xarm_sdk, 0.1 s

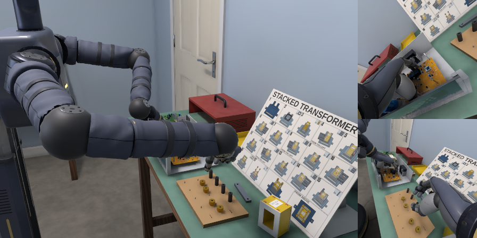R 514 -332 952, -13 40 -91, 69 69 21, 23, tips 15 28 124, 24 66 125, 6 66 125, -10 40 66, -21 39 60. L 485 -53 855, 13 4 -99, -99 -9 -13, 86, tips 14 4 124, 24 -97 125, 6 -97 125, -10 -42 58, -22 -41 53. Base. Camera 244 -1076 1397, 22 90 -37, 97 -24 -2
right.set_servo_cartesian([513.8, -331.6, 952.0, 166.9, -21.5, 140.0])
right.set_gripper_position(208)
right.move_thumb(14.6, 27.9, 124.1)
right.move_index(23.9, 66.4, 125.4)
right.move_middle(6.0, 66.3, 125.1)
right.move_ring(-10.2, 40.0, 65.7)
right.move_little(-21.1, 38.9, 59.6)
left.set_servo_cartesian([485.2, -53.5, 854.7, -172.3, 1.3, -84.7])
left.set_gripper_position(760)
left.move_thumb(14.1, 3.6, 123.9)
left.move_index(24.0, -97.2, 125.4)
left.move_middle(6.2, -97.4, 125.1)
left.move_ring(-10.3, -42.1, 57.9)
left.move_little(-21.9, -40.8, 52.7)
base.move(0.0, 0.0, 0.0)

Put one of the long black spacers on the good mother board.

right.set_servo_cartesian([515.0, -328.6, 951.2, 167.8, -20.9, 139.2])
right.set_gripper_position(209)
right.move_thumb(14.7, 27.7, 124.1)
right.move_index(23.9, 66.6, 125.4)
right.move_middle(6.8, 66.2, 125.1)
right.move_little(-20.7, 38.8, 59.6)
left.set_servo_cartesian([484.3, -53.2, 861.0, -172.3, 1.3, -84.7])
left.move_thumb(15.0, 3.9, 123.9)
left.move_index(23.9, -96.8, 125.1)
left.move_middle(6.2, -97.0, 125.1)
left.move_ring(-10.3, -41.6, 62.8)
left.move_little(-21.4, -39.9, 56.4)
